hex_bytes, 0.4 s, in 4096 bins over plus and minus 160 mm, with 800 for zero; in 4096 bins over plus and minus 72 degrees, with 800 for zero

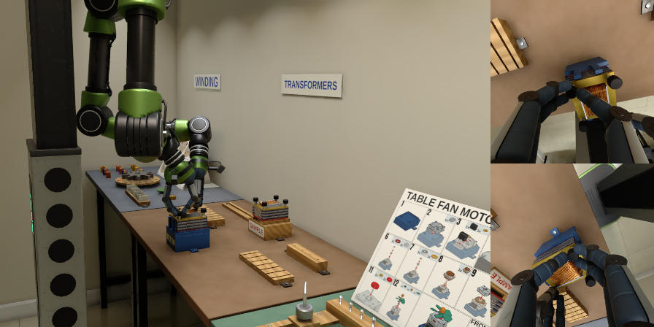R -193 392 1400, -2 100 5, -100 -2 -3, 8, tips 0 -14 144, 12 11 146, -12 10 146. L -150 392 1492, -5 100 1, 8 2 -100, 8, tips 0 14 145, 12 -10 146, -12 -11 147. Base. Camera 1340, 0 17 98, 100 -2 0

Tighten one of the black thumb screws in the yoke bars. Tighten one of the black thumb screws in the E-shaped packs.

8098018008207F7A59FFF8007D581680082781B80082A8187EF7FA800820804A57FFF8008338178007DE80E8007D3813800800800
